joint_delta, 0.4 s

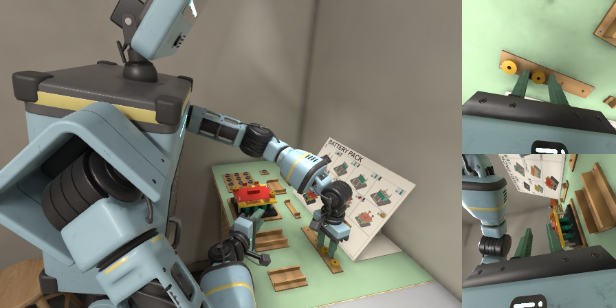R joints 49 31 -98 115 -67 -41 13, 326 70 131, 60 80 0, 0 0 -100, 28. L joints 83 2 -98 49 -99 72 -112, 541 30 23, 0 1 -100, -30 95 1, 38. Torso joints 502. Base. Camera 183 -563 633, 7 91 -40, 100 -8 0

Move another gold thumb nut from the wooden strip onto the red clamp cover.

L500500500500500500500480 B500500500
